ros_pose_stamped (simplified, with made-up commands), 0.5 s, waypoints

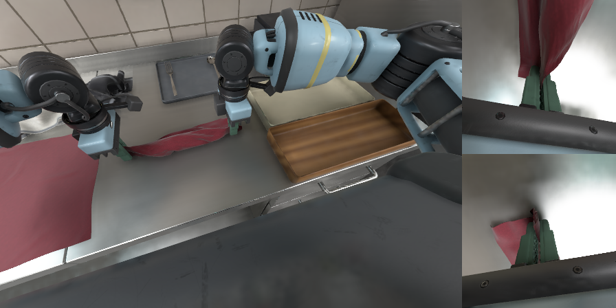R 495 -120 22, 0 1 -100, -100 -2 0, 5. L 494 171 21, 0 0 -100, -100 -1 0, 2. Base. Head -17 57. Camera 190 -20 390, 52 -16 -84, -29 -96 0
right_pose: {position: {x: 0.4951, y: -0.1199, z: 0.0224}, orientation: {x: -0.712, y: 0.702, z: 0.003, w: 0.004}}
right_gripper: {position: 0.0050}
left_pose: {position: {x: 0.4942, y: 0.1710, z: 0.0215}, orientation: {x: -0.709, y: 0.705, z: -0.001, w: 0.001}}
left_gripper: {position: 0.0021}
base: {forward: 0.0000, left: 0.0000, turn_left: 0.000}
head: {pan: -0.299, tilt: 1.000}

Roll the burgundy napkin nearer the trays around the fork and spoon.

right_pose: {position: {x: 0.4879, y: -0.1198, z: 0.0186}, orientation: {x: -0.713, y: 0.701, z: 0.003, w: 0.004}}
right_gripper: {position: 0.0000}
left_pose: {position: {x: 0.4827, y: 0.1712, z: 0.0178}, orientation: {x: -0.709, y: 0.705, z: 0.000, w: 0.001}}
left_gripper: {position: 0.0000}
base: {forward: 0.0001, left: 0.0001, turn_left: 0.000}
